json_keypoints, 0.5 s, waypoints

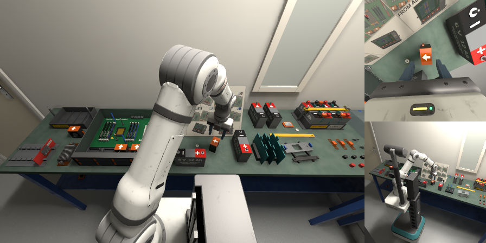R -256 -434 120, 1 1 -100, -88 47 -1, 56. Base. Head -90 46. Camera -78 69 737, 0 -70 -72, -100 0 0
{"arm": {"points": [-257.1, -435.2, 240.5, -222.1, -452.0, 120.7, -289.5, -416.3, 120.3]}, "base": [0.0, 0.0, 0.000], "head": [-1.569, 0.800]}

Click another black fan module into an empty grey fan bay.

{"arm": {"points": [-258.0, -434.2, 174.2, -224.3, -451.6, 54.1, -291.6, -415.5, 54.3]}}
